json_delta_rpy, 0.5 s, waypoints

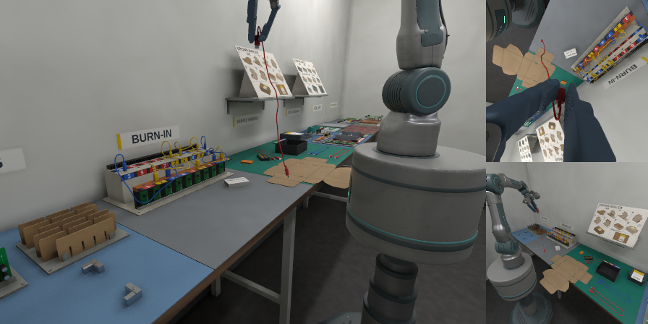R 446 194 1321, 29 -33 -90, 92 35 17, 14. Base. Camera 12 910 1177, 53 -80 -27, -83 -55 0

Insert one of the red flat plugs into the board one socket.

{"arm": {"position": {"x": -3.4, "y": -2.8, "z": 1.9}, "rotation": {"roll": 0.2, "pitch": -0.2, "yaw": 0.0}, "grip": 0.00}, "base": {"forward": 27.8, "left": 30.8, "turn_left": 0.0}}
